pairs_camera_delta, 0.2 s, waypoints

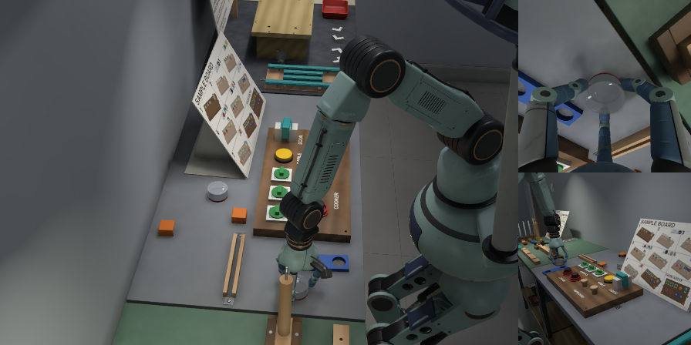R 92 274 1547, 0 76 64, -98 13 -16, 55, tips 0 -36 147, 31 18 147, -30 17 147. Base. Camera 1982, 0 -77 -64

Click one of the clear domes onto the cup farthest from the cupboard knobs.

position x=+0 y=+0 z=+0 grip=-18 thumb thumb_x=+0 thumb_y=+21 thumb_z=-7 index index_x=-25 index_y=-15 index_z=-12 middle middle_x=+22 middle_y=-13 middle_z=-11 | base forward=+0 left=+0 turn_left=+0.0
